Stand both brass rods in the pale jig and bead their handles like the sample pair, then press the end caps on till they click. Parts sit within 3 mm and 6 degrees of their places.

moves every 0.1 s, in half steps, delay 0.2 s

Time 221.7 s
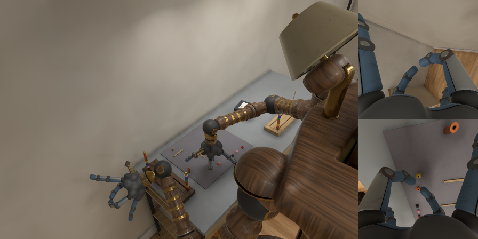C539 R515781488501600500517500598024t500478662i646500657m499521663r356500659e608717534 L393739408411536473483528594012t500516663i644500659m500484663r357500660e496766346

hold
hold
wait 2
R503500500
R504500502
hold
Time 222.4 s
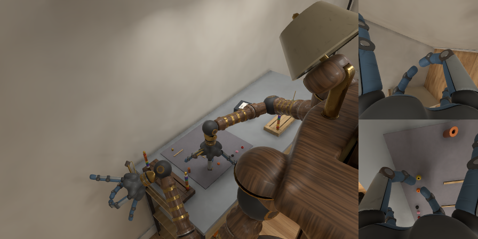C539 R514782488500600500517500598024t500478662i646500657m499521663r356500659e608717534 L393739408411536473483528594012t500516663i644500659m500484663r357500660e496766346

hold
R502500499
hold
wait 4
R503510500
R503524500
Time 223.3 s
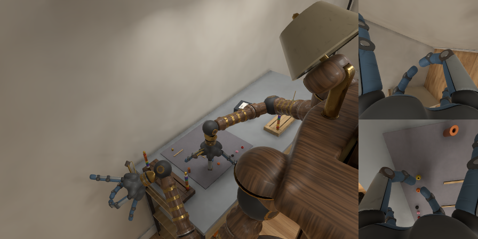C539 R514782488500600500517500598024t500478662i646500657m499521663r356500659e608717534 L393739408411536473483528594012t500516663i644500659m500484663r357500660e496766346

R503538500
R501542502
R503536500e501508494
R502524499
R502510499
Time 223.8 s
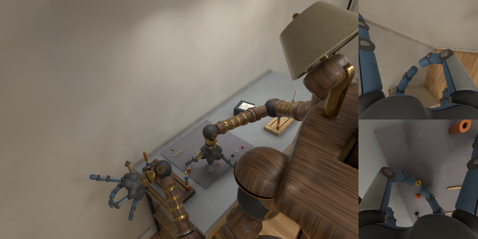C539 R515791489500600500517500598024t500478662i646500657m499521663r356500659e609721532 L393739408411536473483528594012t500516663i644500659m500484663r357500660e496766346

hold
Rt500500501
R502500499
Rt500502500m501498500r498500498
Rt500505500m501496500
hold
Rt500504501m500496501
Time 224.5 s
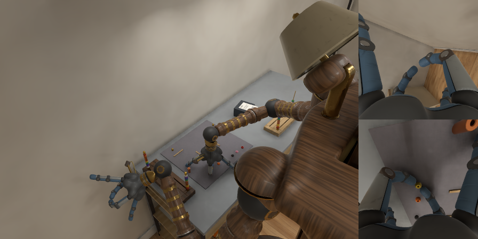C539 R515793489500600500517500598022t500479662i646500657m500521662r356500660e610721532 L393739408411536473483528594012t500516663i644500659m500484663r357500660e496766346

Rt500504501m500496501
Rt500500499m500499500
Rt500502498i497500503m500497497r499500499
Rt500503496i492500506m500494494r503500503
Rt500504497m500493495r507500506
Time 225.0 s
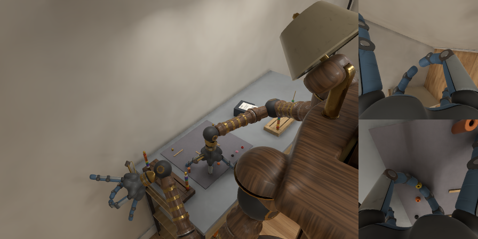C539 R515793489500600500517500598014t500484663i646500658m500517663r357500660e610721532 L393739408411536473483528594012t500516663i644500659m500484663r357500660e496766346

Rt500505497i492500506r509500507
R502494499i492500506r509500507
R502478499i492500506r507500505
R504458502i492500505r505500503
R513434507i492500505e501472517
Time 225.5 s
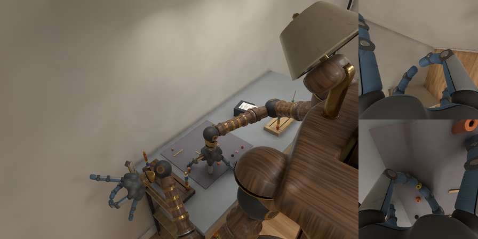C539 R515792489500600500517500598012t500485662i635500666m501516662r367500668e610721532 L393739408411536473483528594012t500516663i644500659m500484663r357500660e496766346

R524418517i492500505m499494496r503500502e513462523
R546426535i492500505r506500503e543464524
R566444552500498500500i491500505e571470524
R578456561i492500504r504500502e586472520
R580460564i494500503r505500502e589472515
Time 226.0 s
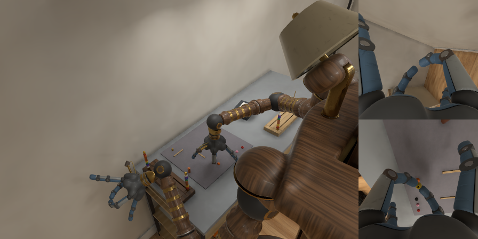C539 R522774495499600500517500599012t500485662i623500673m500516662r374500673e615714537 L393739408411536473483528594012t500516663i644500659m500484663r357500660e496766346

R579462562500498497500e588470511
R579462562i498500501r505500502e588468506
R578462561499498498500r505500502e588468501
R578462561499498498500e588466498
R579462562
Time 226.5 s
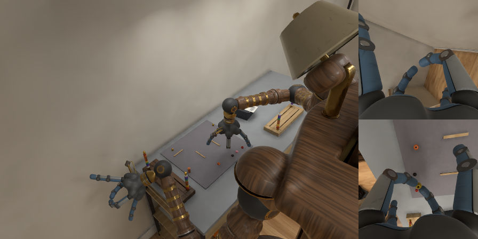C539 R544763512499600500515500599012t500485662i616500677m500516662r381500676e641706540 L393739409411536473483528594012t500516663i644500659m500484663r357500660e496766346

R577462563502498499500
R578462561
R576460559500498497500e574464484
R576462559e572464480
R576462562502498499500e572458478
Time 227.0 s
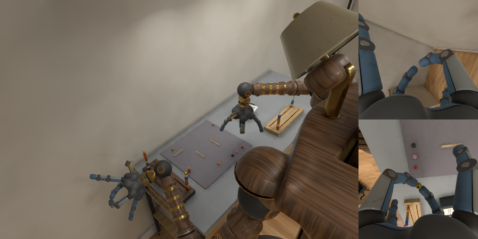C539 R566753529499600500513500599012t500485662i616500677m500516662r384500677e667698536 L393738409411536473483528594012t500516663i644500659m500484663r357500660e496766346

R578464561e572428480
R579468559e569426477
R579478562499498498500e559460471
R580490564e552486466
R580498564502498499500e551492464
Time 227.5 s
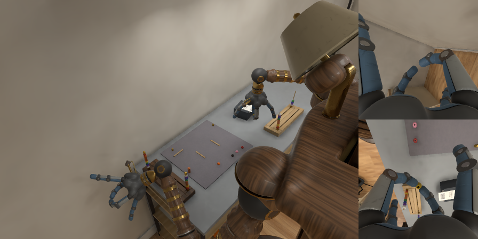C539 R588744547500600500511500599012t500485662i616500677m500516662r384500677e688683529 L394738409411536473483528594012t500516663i644500659m500484663r357500660e496766346

R582498562e546490465
R582498562502498499500e539492468
R582498562e530494473
R580500564502498499500e527492476
R581500565e524492478
